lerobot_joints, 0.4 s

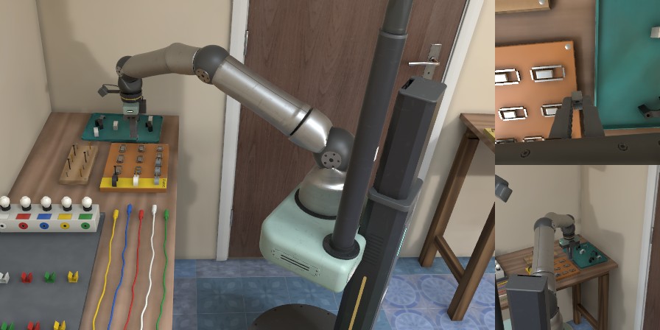R joints -12 61 -25 58 22 66 -48, 723 -1 59, -1 -3 -100, 61 -79 2, 12. Torso joints 457. Base. Camera -283 1067 866, 40 -75 -53, -85 -52 8
{"j1.pos": -12.1, "j2.pos": 61.4, "j3.pos": -25.1, "j4.pos": 57.5, "j5.pos": 22.1, "j6.pos": 65.6, "j7.pos": -47.6, "grip.pos": 11, "t1.pos": 457.4, "forward.pos": 0.0, "left.pos": 0.0, "turn_left.pos": 0.0}

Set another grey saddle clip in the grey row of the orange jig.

{"j1.pos": -10.6, "j2.pos": 60.4, "j3.pos": -27.6, "j4.pos": 61.1, "j5.pos": 32.6, "j6.pos": 74.1, "j7.pos": -24.2, "grip.pos": 6, "t1.pos": 457.9, "forward.pos": -0.2, "left.pos": -0.1, "turn_left.pos": 0.0}
